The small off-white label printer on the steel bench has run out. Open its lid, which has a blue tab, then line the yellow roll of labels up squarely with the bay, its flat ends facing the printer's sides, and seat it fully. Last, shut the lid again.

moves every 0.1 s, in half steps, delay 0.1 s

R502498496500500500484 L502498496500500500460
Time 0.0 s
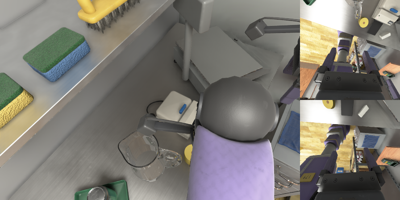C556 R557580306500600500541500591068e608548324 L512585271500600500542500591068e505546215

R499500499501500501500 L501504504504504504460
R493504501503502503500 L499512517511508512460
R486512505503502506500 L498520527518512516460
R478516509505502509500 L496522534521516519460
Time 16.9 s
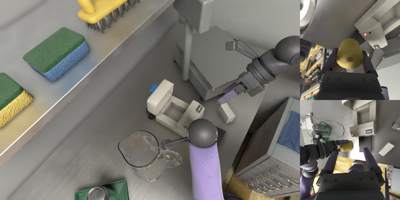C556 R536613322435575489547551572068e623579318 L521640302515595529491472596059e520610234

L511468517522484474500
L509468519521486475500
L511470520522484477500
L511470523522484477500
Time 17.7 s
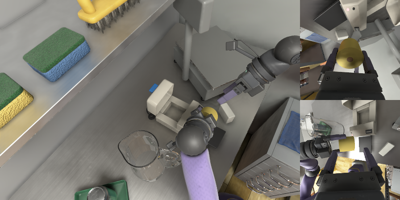C556 R536613322435575489547551572068e623579318 L525627315536568564452455575059e521614233

L508478529515486481500e503490509
L505488514509492492500e500492506
L504494502503498497500e498492504
hold
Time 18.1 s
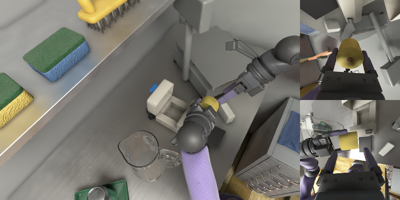C556 R536613322435575489547551572068e623579318 L526624320537561570443455569059e521613233

hold
hold
R495506494 L502498496
R486514494
R478522494 L502498496
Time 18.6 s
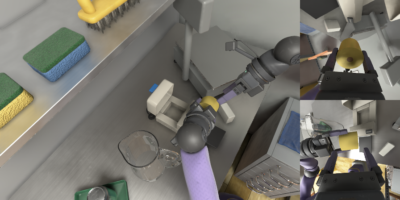C556 R535613322435575489547551572068e622579319 L526624320537561570443455569059e521612233

R473528492
R475530491
R479526492
R487516493
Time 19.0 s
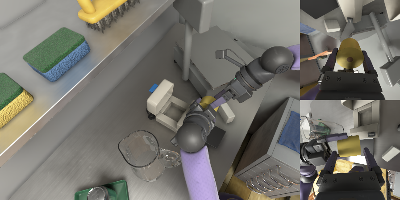C556 R529620321435575489547551572068e616583322 L526624320537561570443455569059e521613234

R495504494
R500500497
hold
hold
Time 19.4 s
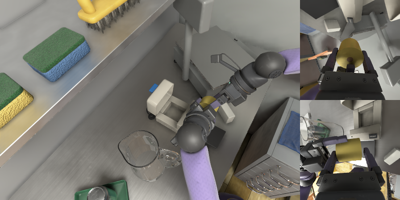C556 R528622321435575489547551572068e615584323 L526624320537561570443455569059e521613233

hold
R502498496501500499493
hold
hold
R502498496500500500493
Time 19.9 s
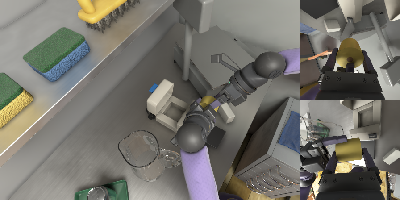C556 R528622321435575490547550572061e615584323 L526624320537561570443455569059e521613233

hold
R501498499500500500493
hold
hold
